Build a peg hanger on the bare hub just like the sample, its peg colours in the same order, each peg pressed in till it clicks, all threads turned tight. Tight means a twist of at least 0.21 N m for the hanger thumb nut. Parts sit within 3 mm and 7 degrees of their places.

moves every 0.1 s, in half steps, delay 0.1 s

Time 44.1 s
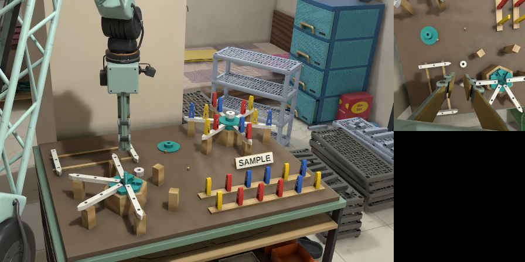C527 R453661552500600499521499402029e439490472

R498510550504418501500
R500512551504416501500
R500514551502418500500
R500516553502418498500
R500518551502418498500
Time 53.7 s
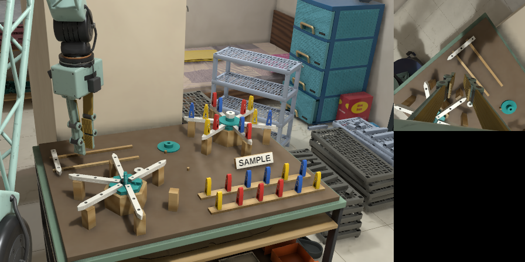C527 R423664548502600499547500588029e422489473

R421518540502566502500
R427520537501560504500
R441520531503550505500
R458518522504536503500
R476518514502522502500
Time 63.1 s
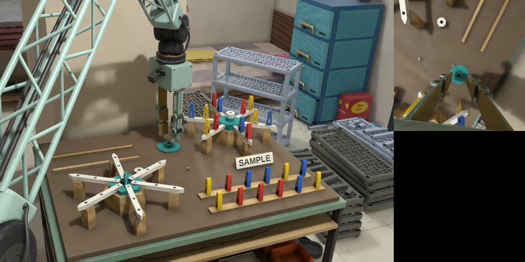C527 R483674593500600500435500576049e457520501

R498506498500480500500
R499518496500476500500
R499528496500478500500
R500528498
R500522500500496500500
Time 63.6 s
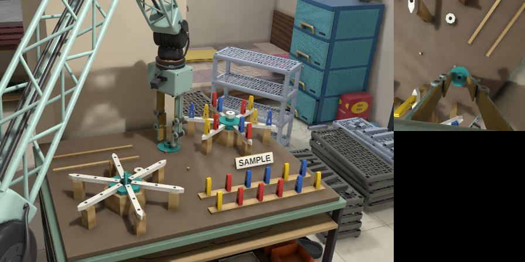C527 R483679592500600500423500564049e457522502

R500514500
R500510500500500500460
R500502500502500500460
R500500502502500500460
R500498500500500500462
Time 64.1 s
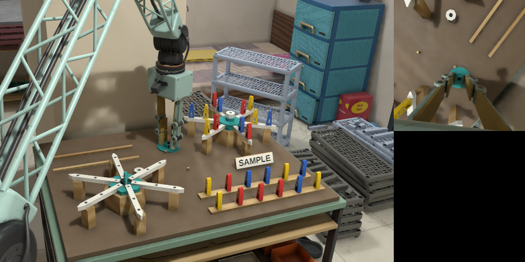C527 R483681592500600500422500563029e458523503

hold
hold
hold
R500496500
R500490500
R500478498
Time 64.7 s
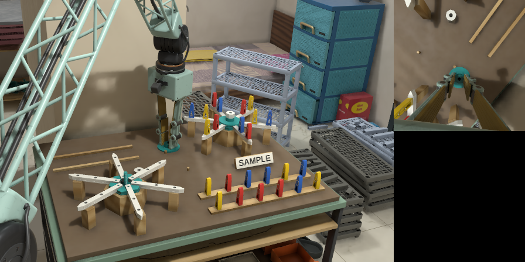C527 R483681592500600500422500563028e458523503

R498468490
R489458464
R480454436
R473454411
R470458396
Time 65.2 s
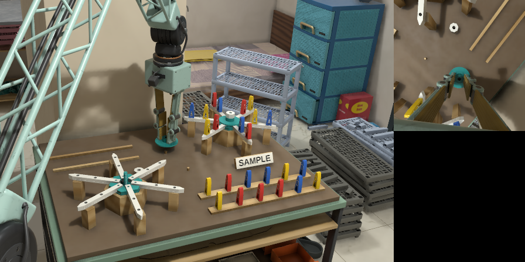C527 R480671582500600502422499563028e454508491

R467460388
R467460388
R466464390
R466466390
R467466388
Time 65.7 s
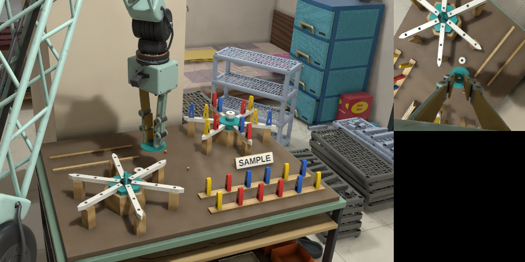C527 R472661555501600503422499563028e449492473

R467468388
R465470387
R466474390
R471482400
R474494417
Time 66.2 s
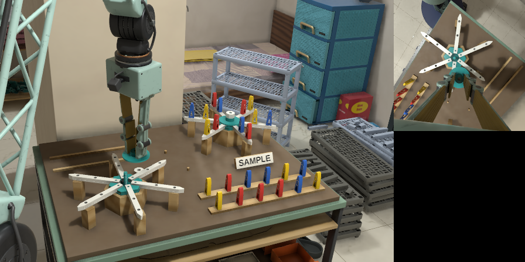C527 R462653522501600503422499563028e441475446

R482508447
R492518472
R497518491
R500510498
R500504500
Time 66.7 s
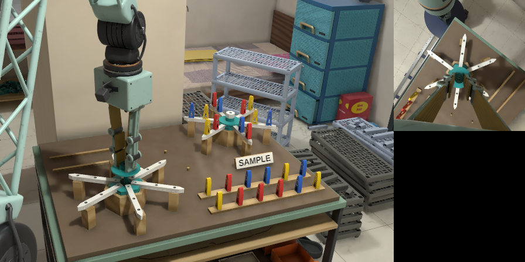C527 R459655511500600500422500563028e441475444

hold
hold
hold
R500502502
R498508502
R498510500
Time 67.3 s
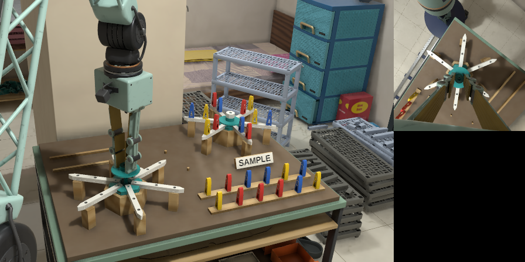C527 R459656511500600500422500563028e441475445

R500510500
R500510500
R500512500
R500510500
R500510500
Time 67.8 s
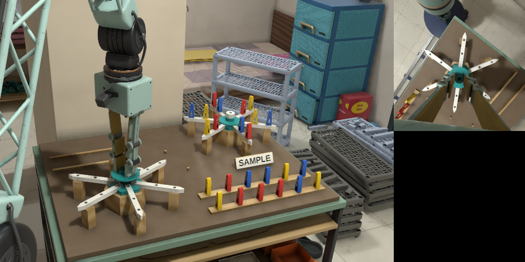C527 R459659512500600500422500563028e442476448

R500512500
R500512500
R500510500
R500510500
R500512500
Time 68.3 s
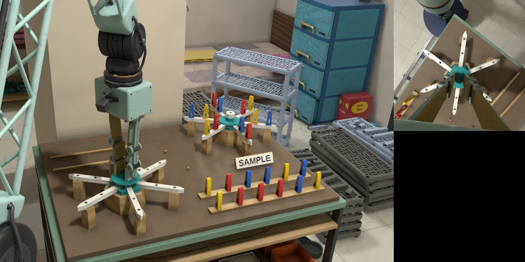C527 R459662512500600500422500563028e442478451

R500512500
R500508500
hold
hold
R500500500500500500517
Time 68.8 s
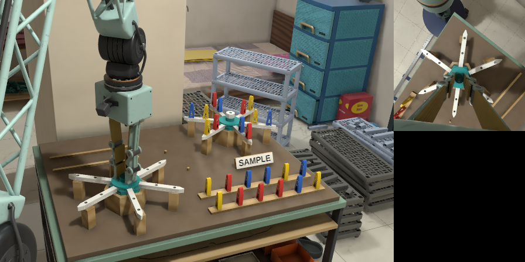C527 R459664512500600500422500563028e443479452

hold
hold
hold
hold
hold
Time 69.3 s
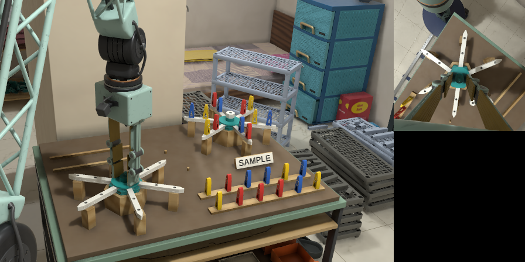C527 R459664512500600500422500563045e443479452

R500492500
R500476500
R501460506500506500500
R503452519500514500500
R505464543498528500500
R508488568498546500500
